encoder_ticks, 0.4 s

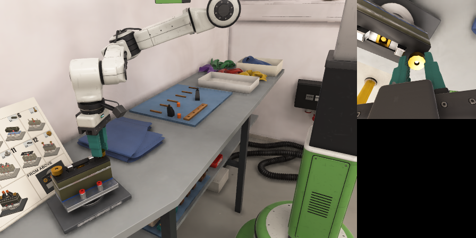R joints -24 73 -95 106 72 -90 111, 500 493 1002, 0 0 -100, 33 -94 0, 27. Torso joints 551. Base. Camera -36 934 1397, 47 -78 -42, -86 -50 -3
1776,2876,964,3254,2866,1026,3316,27,551,0,0,2048

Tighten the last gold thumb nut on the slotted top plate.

1775,2820,1015,3251,2825,965,3841,0,550,0,0,2048
